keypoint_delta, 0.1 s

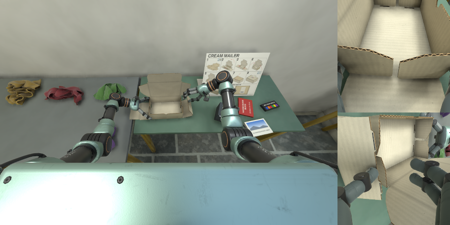R 122 588 440, -74 67 -4, -67 -74 -4, 45, tips 0 -31 146, 12 31 147, -12 30 147. L -128 677 427, 88 47 5, 6 0 -100, 126, tips 0 85 140, 12 -80 144, -12 -77 145. Base. Head 0 60. Camera 711, 0 87 50, 100 0 0

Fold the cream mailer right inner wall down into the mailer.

R468495498496497500503503500t500501500i500500500m500500500 L501500500t500491504i500511504m500509503 B500500500 E500500
